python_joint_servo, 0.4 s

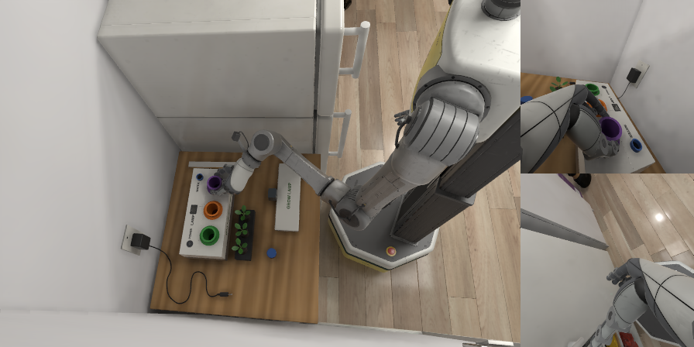R joints -48 31 -40 111 115 28 34, 118 -189 803, 81 51 -29, 7 -58 -81, 104, tips 9 -10 133, 25 112 135, 7 113 135, -11 113 131. L joints 8 13 -18 92 -44 -84 147, 610 388 1004, 76 22 -61, 29 -96 2, 29, tips 13 -18 134, 16 -78 136, 7 -49 68, -11 -47 61. Torso joints 944. Base. Camera 182 645 2046, 27 -30 -92, -90 -41 -13
right.servo_j([-0.838, 0.549, -0.690, 1.934, 2.001, 0.486, 0.589])
right.gripper.move(0.104)
right.move_thumb(0.009, -0.010, 0.133)
right.move_index(0.025, 0.112, 0.135)
right.move_middle(0.007, 0.113, 0.135)
right.move_ring(-0.011, 0.113, 0.131)
left.servo_j([0.137, 0.224, -0.314, 1.602, -0.776, -1.464, 2.569])
left.gripper.move(0.029)
left.move_thumb(0.013, -0.018, 0.134)
left.move_index(0.016, -0.078, 0.136)
left.move_middle(0.007, -0.049, 0.068)
left.move_ring(-0.011, -0.047, 0.061)
torso.move(0.944)
base.move(0.000, 0.000, 0.000)

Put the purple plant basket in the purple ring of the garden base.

right.servo_j([-0.838, 0.549, -0.690, 1.933, 2.000, 0.486, 0.590])
left.servo_j([0.131, 0.229, -0.330, 1.561, -0.778, -1.440, 2.615])
left.gripper.move(0.014)
left.move_thumb(0.013, -0.024, 0.133)
left.move_index(0.016, -0.072, 0.135)
left.move_middle(0.007, -0.048, 0.068)
left.move_ring(-0.011, -0.046, 0.061)
base.move(0.000, 0.000, -0.001)
